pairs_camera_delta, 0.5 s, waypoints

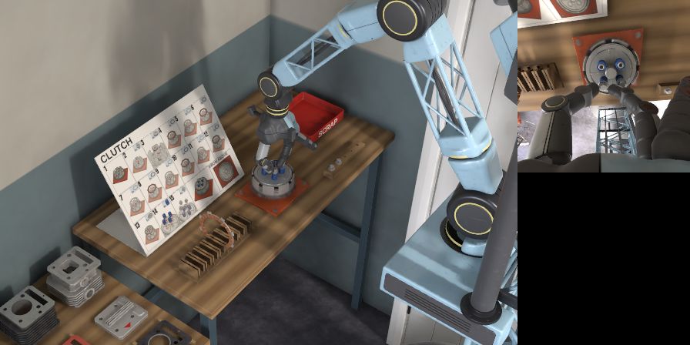R 46 -24 2140, -2 76 64, 72 -44 54, 14, tips 0 -20 176, 30 125 157, 0 18 178, -30 125 157. Base. Camera 1486, 1 -76 -65

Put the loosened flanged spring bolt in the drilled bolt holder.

position x=+0 y=+2 z=+2 rotation rx=-0.6 ry=+37.5 rz=+31.6 thumb thumb_x=+0 thumb_y=+0 thumb_z=+0 index index_x=+0 index_y=+0 index_z=+0 middle middle_x=+0 middle_y=-1 middle_z=+0 ring ring_x=+0 ring_y=-1 ring_z=+0
